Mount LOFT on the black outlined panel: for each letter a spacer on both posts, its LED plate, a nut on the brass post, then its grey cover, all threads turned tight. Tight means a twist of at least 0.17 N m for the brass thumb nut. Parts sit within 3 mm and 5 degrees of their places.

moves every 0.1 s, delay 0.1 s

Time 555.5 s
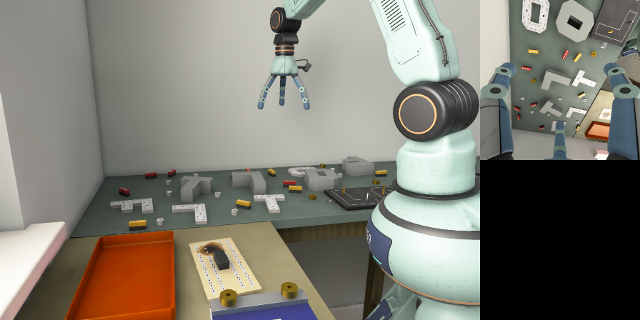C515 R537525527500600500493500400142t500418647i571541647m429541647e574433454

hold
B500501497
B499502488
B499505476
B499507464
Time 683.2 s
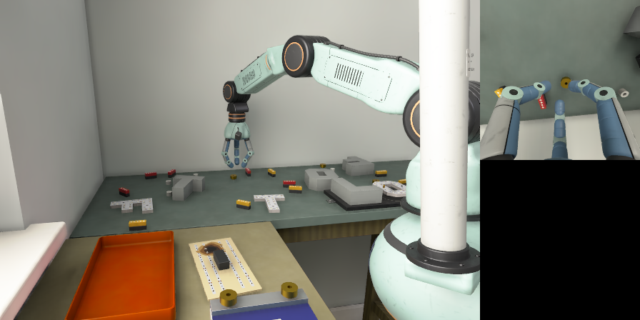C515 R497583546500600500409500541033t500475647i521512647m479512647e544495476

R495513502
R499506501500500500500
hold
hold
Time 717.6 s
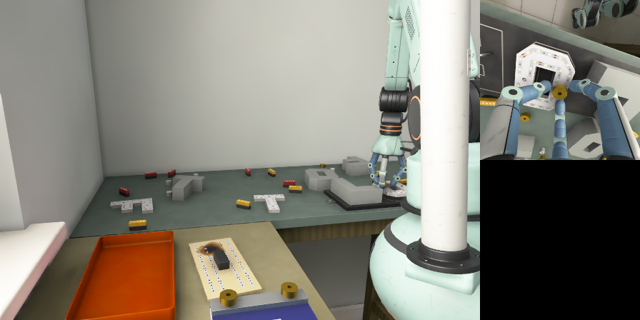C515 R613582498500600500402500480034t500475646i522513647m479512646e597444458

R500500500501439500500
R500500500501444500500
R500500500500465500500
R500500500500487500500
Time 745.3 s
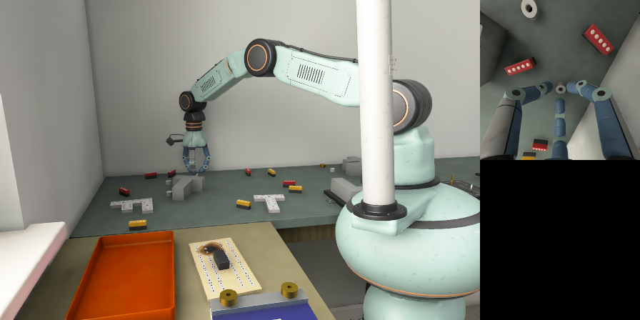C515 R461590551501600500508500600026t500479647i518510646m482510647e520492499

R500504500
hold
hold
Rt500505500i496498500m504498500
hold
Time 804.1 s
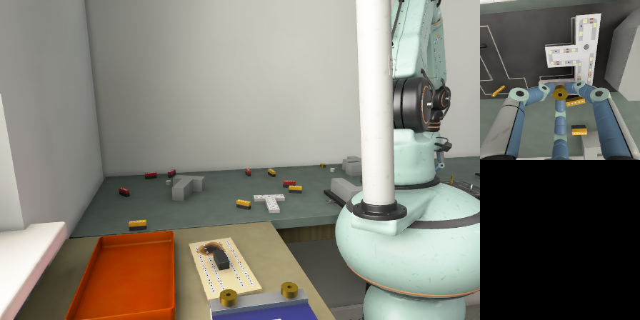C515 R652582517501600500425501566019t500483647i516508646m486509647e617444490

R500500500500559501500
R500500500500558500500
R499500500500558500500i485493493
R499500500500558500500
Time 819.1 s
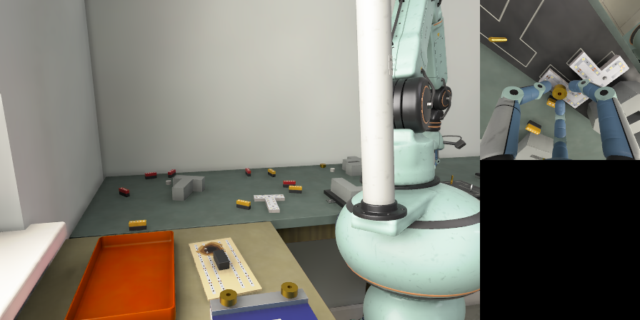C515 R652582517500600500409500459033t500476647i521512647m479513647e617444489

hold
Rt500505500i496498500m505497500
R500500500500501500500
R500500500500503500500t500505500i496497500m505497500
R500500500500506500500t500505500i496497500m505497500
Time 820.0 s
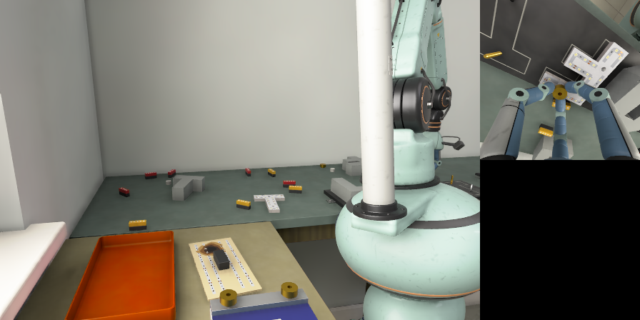C515 R652582517500600500400500497021t500481647i516508647m484510648e617444489

R500500500500554500500t500510496i489495494m512492493
R500500500500556500500t500510496i488494494m512491493
R500500500500556500500t500511495i487494493m513490492
R500500500500557500500i486493493m514490492
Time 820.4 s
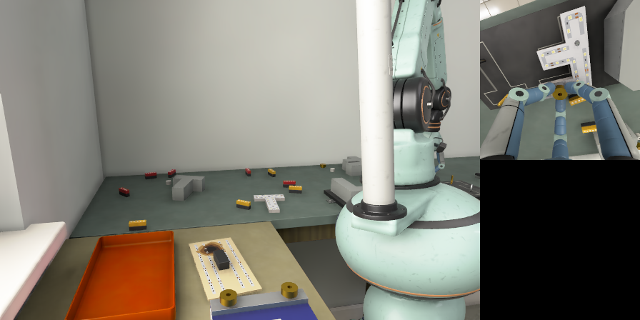C515 R652582517501600500438500578019t500483646i515508646m485510647e617444490

R500500500500555501500
R500499500500557501500
R500499500500555500500i486494493
R500500500500556500500
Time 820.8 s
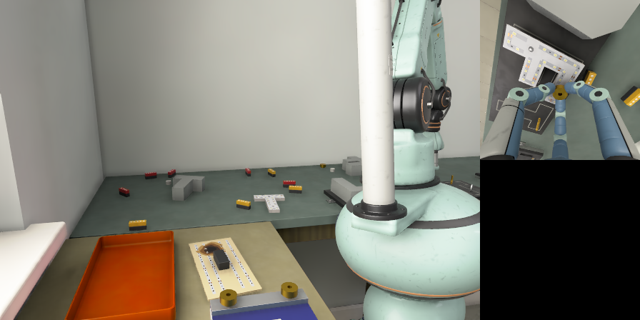C515 R652582517500600500506500600019t500483646i515508646m485510647e617444490

R500500500500555500500
R500499500500556500500
R500499500500556500500
R500500499500556500500
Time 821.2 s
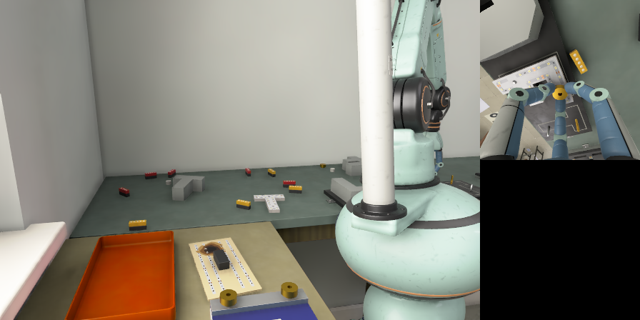C515 R652583517501600500579500562019t500483646i515508646m485510647e617444490

R500500499500555500500m513489492
R500499500501555500500
R500499499501556500500
R500499499500556500500
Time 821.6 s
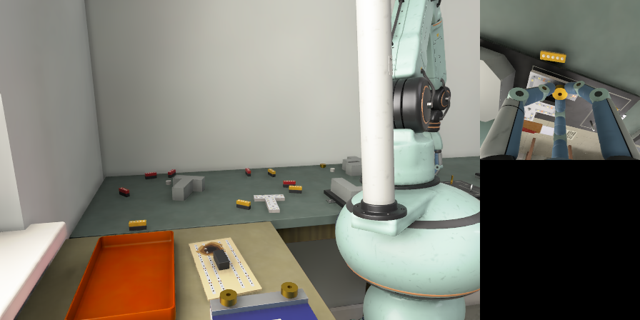C515 R652583517501600500599499484019t500483646i515508646m485509647e617444490

R500499500500556500500
R500499500500557500500
R500499499500556500500
R500500499500556500500
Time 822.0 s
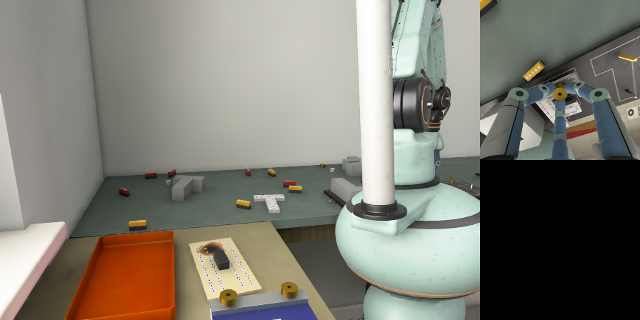C515 R652583517501600500554500416019t500482646i515508646m485509647e617445490

R500499500500556500500
R500499500500551500500
R500499500500533500500
R500499500500512500500
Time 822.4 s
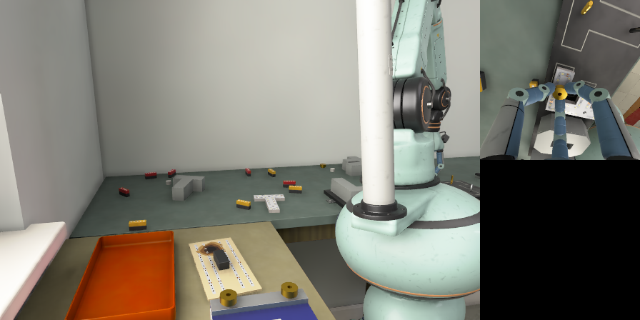C515 R652583517500600500488500401019t500483646i515508646m485509647e617445490

Rt500509496i488494494m511491494
Rt500508497i490496495m509492495
hold
hold
hold
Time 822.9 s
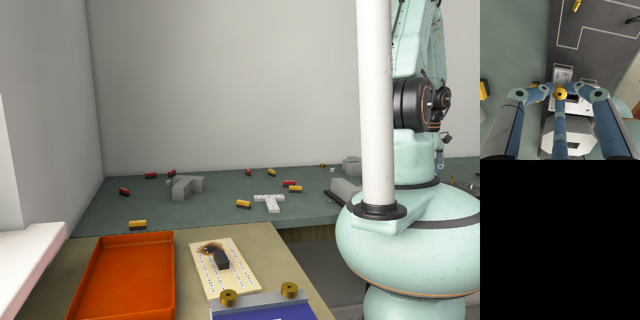C515 R652583517500600500486500401019t500482647i515509646m484509647e617445490

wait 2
R499499500500499500500t500504499i495497498m505496498
R500499500500498500500t500499500i499500500m501500500
R500499500500495500500t500498500i502501500m498501500
R500499500500489500500t500496499i503502499m496502499
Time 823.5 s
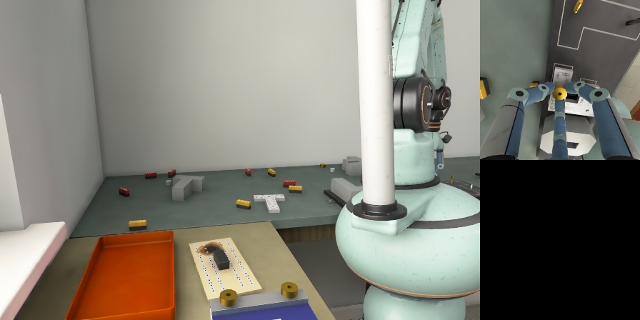C515 R652582517500600500490500401022t500481647i516509647m483510648e617444490

R499500500500472500500t500494499i506503499m495503499
R500500500500456500500t500496500i505503500
R500500500500449500500i503502500
R500500500500448500500
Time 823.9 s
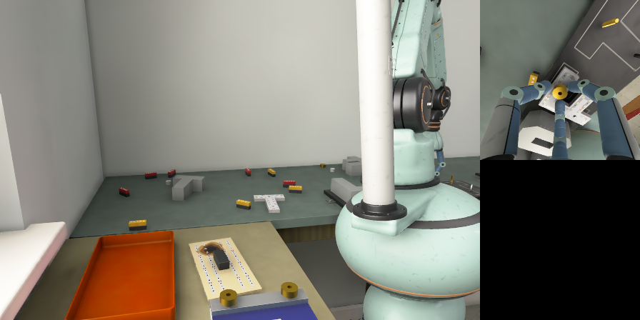C515 R652582517500600500544500410033t500476647i521512646m479512647e617444489

R500500500500447500500
R500500500500447500500m501500500
R500500500500447500500
R500500500500447500500
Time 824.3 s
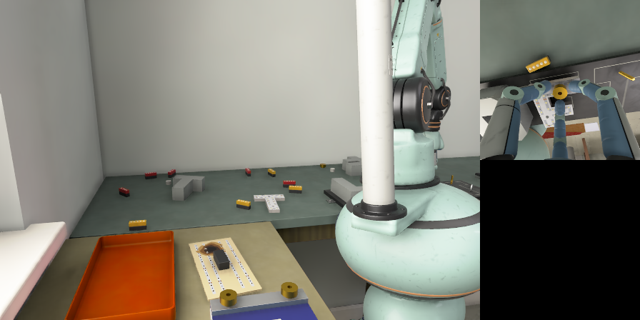C515 R652582517500600500595500468033t500476647i521512646m479512647e617444489

R500500500500446500500
R500500500500448500500
R500500500500448500500
R500500500500448500500
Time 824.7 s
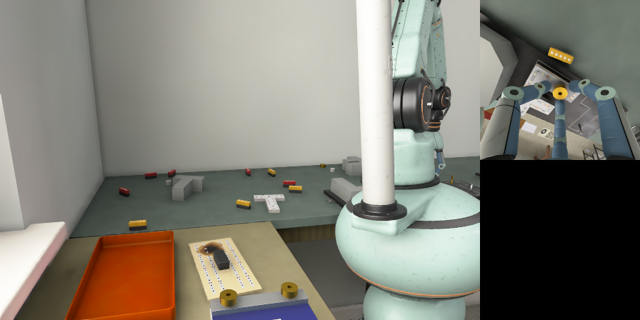C515 R652582517500600500589500545033t500476647i521512646m479512647e617444489

R500500500500447500500
R500500500500447500500
R500500500500448500500
R500500500500451500500
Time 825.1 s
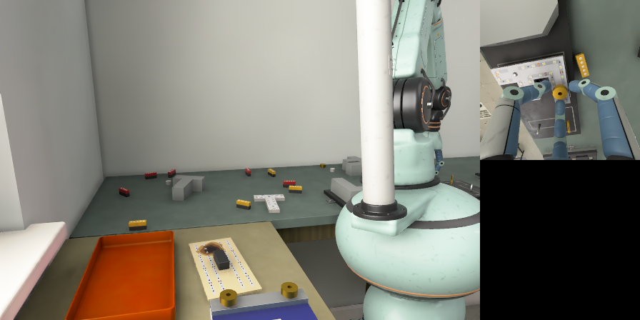C515 R652582517500600500531500595033t500476647i521512646m479512647e617444489

R500500500500469500500
R500500500500489500500
hold
hold
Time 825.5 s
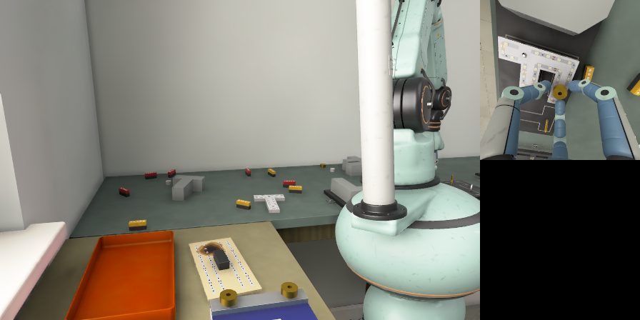C515 R652582517500600500503500600033t500476647i521512646m479512647e617444489

hold
hold
hold
R500501500
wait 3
Rt500506500i497498501m504497500
hold
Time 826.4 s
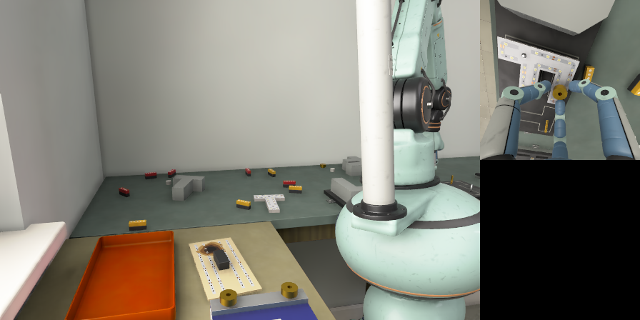C515 R652582517500600500503500600033t500476647i521512646m479512647e617444489

Rt500506500i496498500m504497500
Rt500506500i495497500m505497500
Rt500501500i495497500
Rt500500499i495497499m500500499
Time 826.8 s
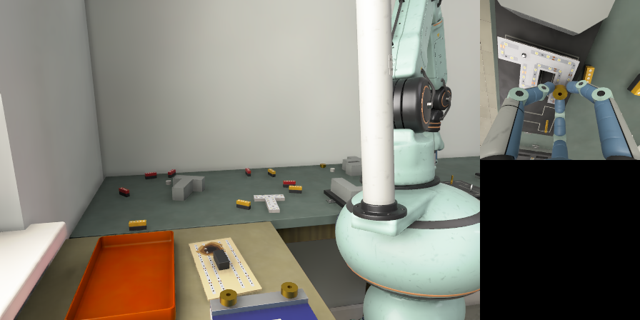C515 R652582517500600500503500600022t500482648i516509648m484509648e617444489

Rt500507497i494496497m507496497
Rt500517493i484491490m518490490
Rt500520490i479488486m523487486
Ri480488487
R500500500500505500500t500518491
R501500500500512500500
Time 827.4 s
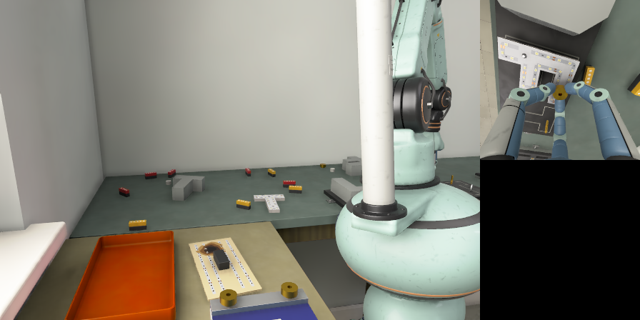C515 R652583517500600500504500600018t500484647i514509646m485509647e617445490

R501500500500525500500
R500500500500542500500
R500500500500552500500m519486487
R500500500500555500500t500519490i477489486m520485486
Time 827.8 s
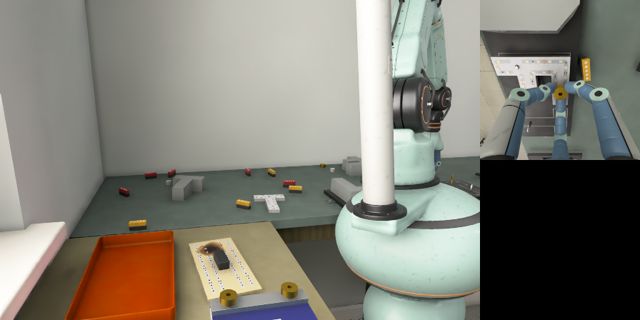C515 R652583516500600500549500587018t500484647i516508646m486510646e617445490

R500500500500556500500t500521489i474488484m523483484
R501500500500556500500t500523487i472486481m525482481
R501500500500556500500t500524486i471485480m527481480
R501500500500555500500
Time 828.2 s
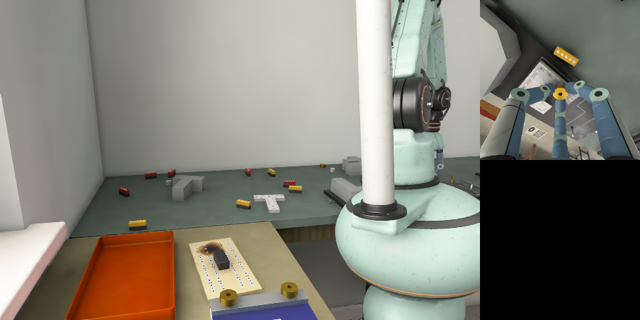C515 R652583517500600500598500521018t500484647i515508646m486509646e617445490

R501500500500550500500m526482480
R501500500500541500500
R501500500500532500500
R501500500500523500500
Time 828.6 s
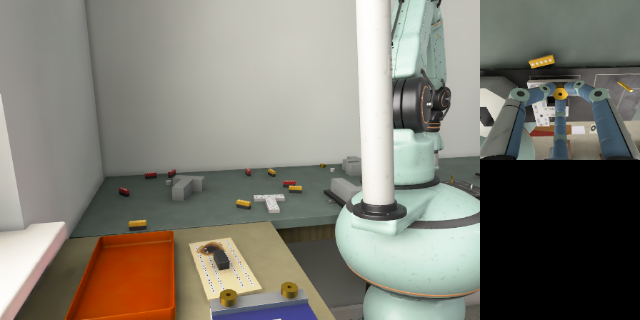C515 R652583517500600500589500455017t500484647i515508646m486509646e617445490

R501500500500516500500
R501499499500512500500
R501499499500511500500i471487480m526481480
R501500500500510500500
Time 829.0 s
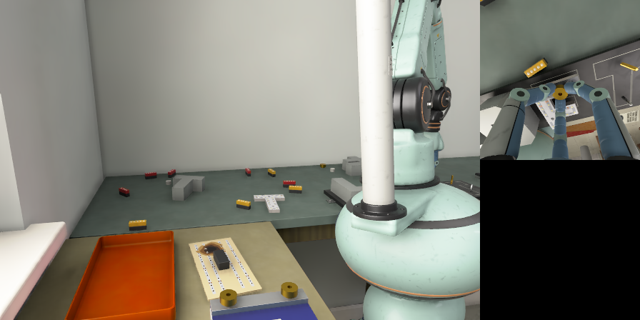C515 R652583517500600500576500435017t500484647i515507646m486509646e617445490

R501500500500510500500
R501499499500510500500
R501499499500510500500
R500500499500510499500
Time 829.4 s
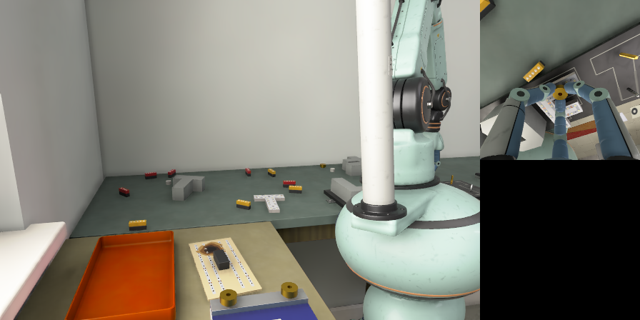C515 R652583517500600500565500424017t500484647i515508646m486509646e617445490

R500500499500510499500m525480480
R501499500500509500500
R501499500500509500500
R501500499500510500500
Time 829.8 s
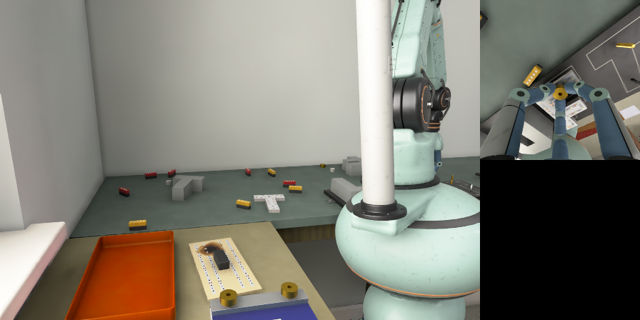C515 R652583517500600500554500416017t500484647i515508646m486509646e617445490

R501500499500510500500
R501499499500510500500
R500499499500510500500
R500500500500510500500
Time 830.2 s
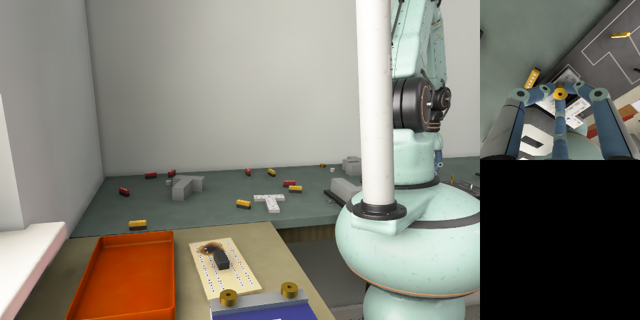C515 R652583517500600500540500408017t500484647i515507646m486509646e617445490

R501500500500510500500
R501499499500510500500i470488480m524479481
R501499499500510500500
R501500499500510500500
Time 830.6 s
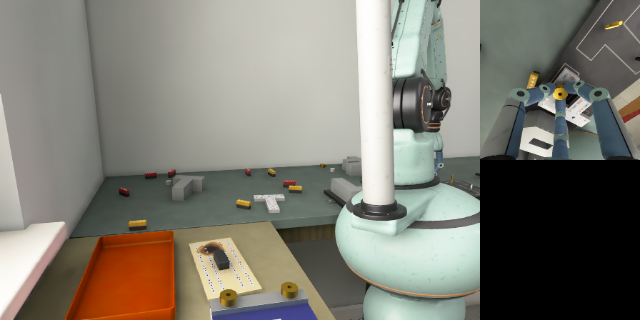C515 R652583517500600500526500404017t500484647i515507646m486509646e617445490

R500500499500511500500
R500499499500511500500
R501499499499510500500i469489480m523478481
R501500499499510500500
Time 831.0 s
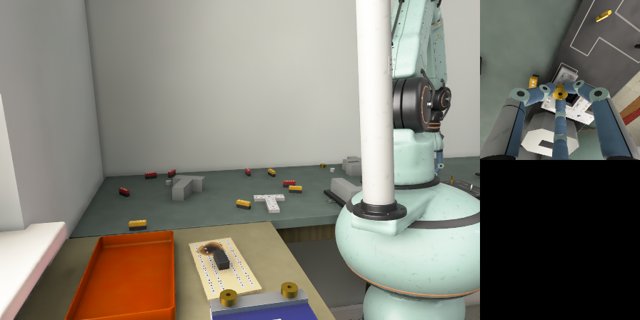C515 R652583517500600500512500401017t500484647i516507646m486509646e617445490

R500500499500511500500
R500499499500511500500
R501499499500510500500
R501500499500510500500i469490479m523477480
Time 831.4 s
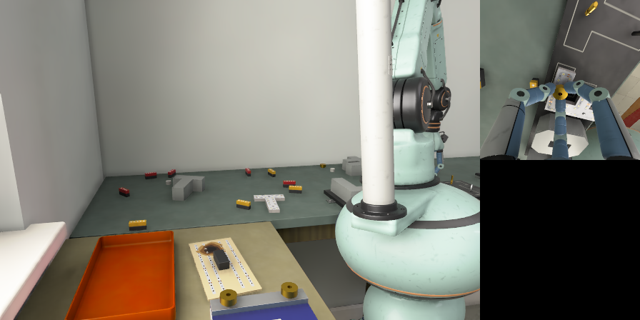C515 R652583517500600500497500400018t500484647i516507646m486509646e617445490

R500500499500508500500
hold
R501499499500502500500
Ri468491480m522476481
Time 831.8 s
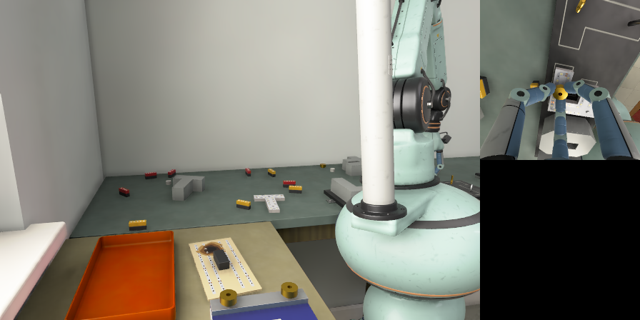C515 R652583517500600500488500401017t500484647i515507646m486509646e617445490

hold
Rt500513494i483494492m513489492
R500499499t500499500i500499500m501500500
R500497499t500498500i502501500m498501500
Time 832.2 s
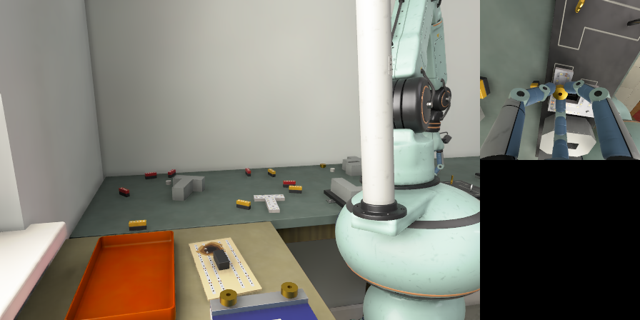C515 R652583517500600500488500401019t500482647i516507647m486510647e617445490

R500494499t500496500i503503500m496501500
R500492500t500494499i505505499m493502499
R500491500t500494499i504504500
R500493500t500496499m496501500
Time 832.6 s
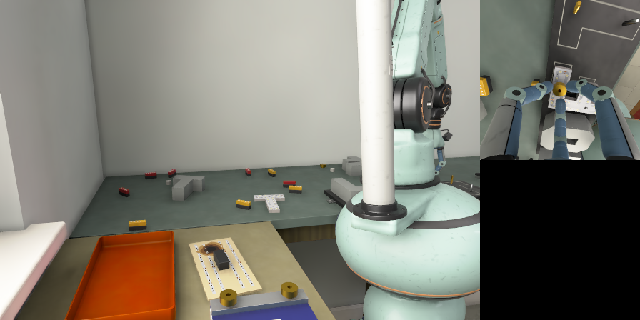C515 R652580517500600500487500401032t500476647i521511646m480512646e615443488

Rt500499500
Ri500501500
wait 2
R496497506500495500500t500488500i511507500m489506500
R491495513500489500500t500476500i521513500m479512500
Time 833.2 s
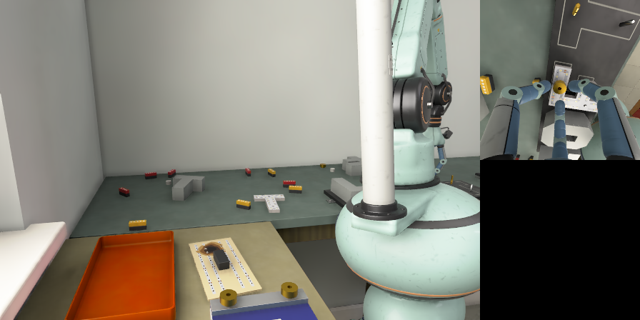C515 R652579517500600500488500401035t500474647i522512646m478513646e614442487

R485495522500482500500t500469500i529517500m472517500
R481497529500477500500t500477500
R477498535500473500500
R474499539500469500500
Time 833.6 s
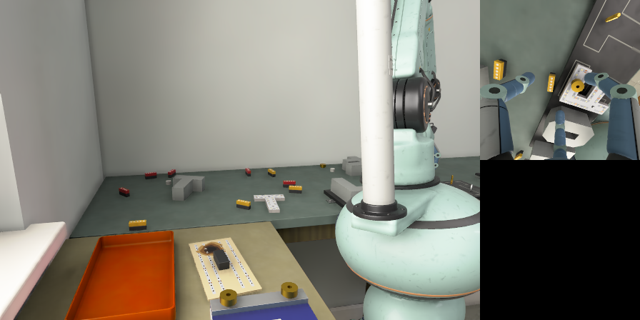C515 R645577527500600500517500402099t500442647i550529647m451529647e609443491

R472499540500468500500
R472500540500468500500m499500500
R473500540500468501500
R473500541501467501500
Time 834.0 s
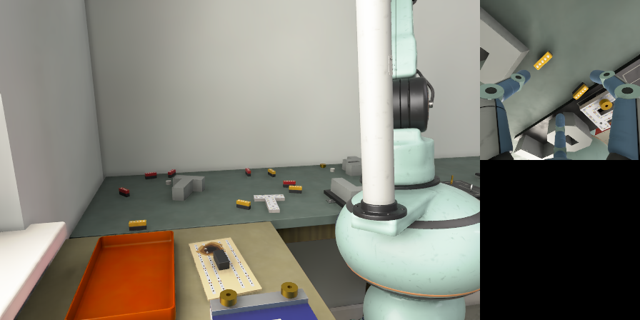C515 R633577545501600499561499421104t500440647i552530646m448530647e603447499

R473501541501467501500
R473502539501469500500
R477503534501473500500
R482504527500478500500
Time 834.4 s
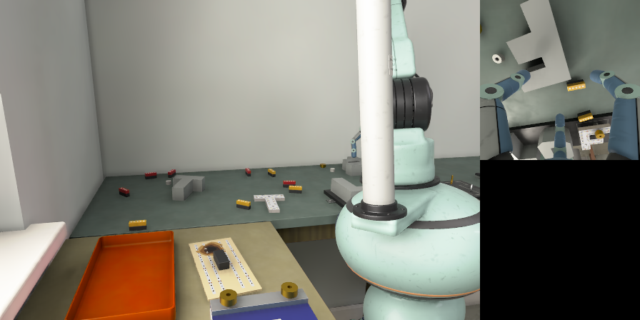C515 R622577562501600500591499458104t500440647i552530646m448530647e598453506

R488505518500486501500
R493505510501492501500
R498503504
R500501501500499500500
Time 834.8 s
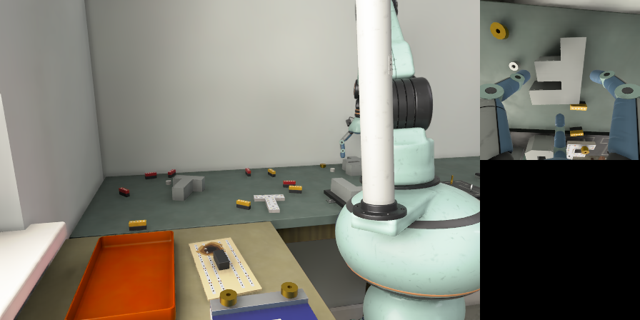C515 R617579569500600500597500477104t500440647i552530646m448530647e597456509

R500500500
hold
R500502500
R500510500
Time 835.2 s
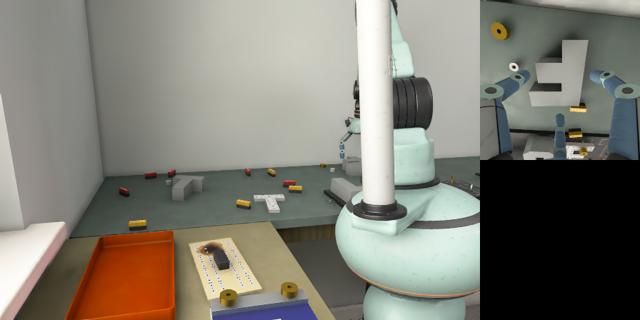C515 R617579569500600500597500477104t500440647i552530646m448530647e597457509

R500517500
R500516501
R500511501
R500506500
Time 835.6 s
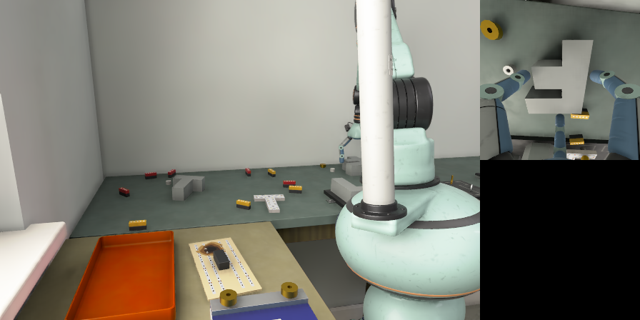C515 R617585570500600500597500477104t500440647i552530646m448530647e597460512

hold
hold
Rt500506500i495497500m505497500
Rt500503500i497498500m503498500
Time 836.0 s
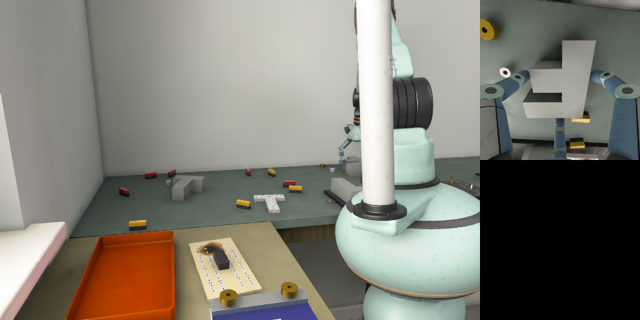C515 R617586570500600500597500477102t500441647i551530646m449530647e597460512

Rt500511500i486492500m513492500
Rt500508500i495497500m504497500
Rt500502500i500499500m501500500
Rt500505500i488493499m512494499
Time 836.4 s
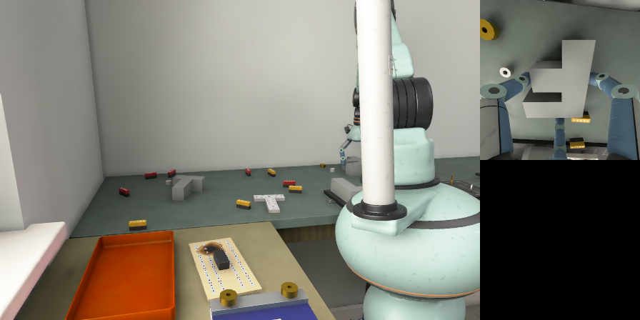C515 R617586570500600500597500477091t500447647i546527647m454527647e597460512

Rt500515498i475485495m525486495
Rt500524496i467480491m532481491
Rm527484493
R500499500t500522497i472482493m524487494
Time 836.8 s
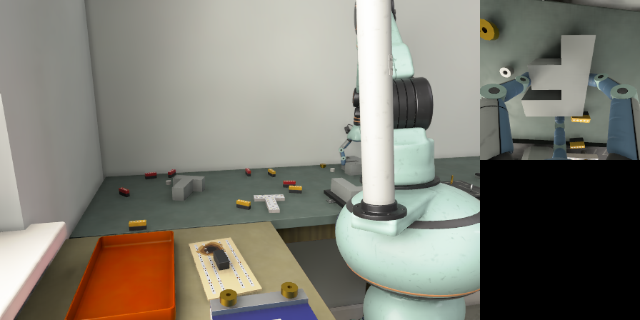C515 R617586570500600500597500477083t500447647i543526646m460523646e597460512

R500497500t500518497i476483494m521489495
R500493500t500516498i478484495m518490496
R501487499500499500500t500514498i480485496m516491497
R502478498500497500500t500513499i482486497m515492498
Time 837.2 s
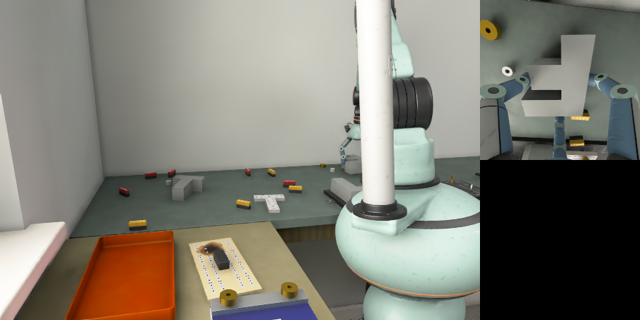C515 R617583570500600500597500478084t500447647i543525646m459522646e597459511

R503472495500493500500t500514499m514493498
R505469489500484500500t500515499
R508471483500476500500i482485496m515492497
R511478480500470500500
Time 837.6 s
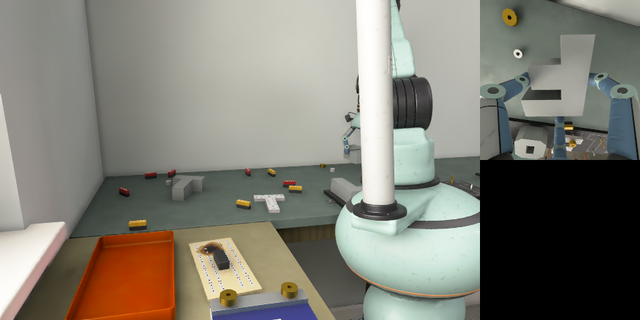C515 R620571565500600500600500500084t500447647i544525646m459523646e597450503

R512487478500467500500
R513495477499466500500
R513499478499466500500t500516498i481484496m515491497
R512500478500466500500
